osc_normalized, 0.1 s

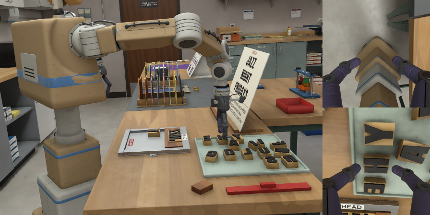R 431 -444 46, 0 0 -100, -57 -82 0, 55, tips 0 -36 146, 0 36 146. L 299 299 117, 0 1 -100, 71 -70 0, 56, tips 0 37 146, 0 -36 147. Base. Camera -464 -1304 467, 57 79 -25, 80 -59 -6

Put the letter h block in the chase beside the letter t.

[-0.002, -0.001, -0.029, 0.001, 0.002, -0.009, 0.12, 0.000, 0.000, 0.000, 0.000, 0.000, 0.000, 0.000, 0.000, 0.000, 0.000, 0.000, 0.000, 0.11, 0.000, 0.000, 0.000, 0.000, 0.000, 0.000, 0.000, 0.000, 0.000]
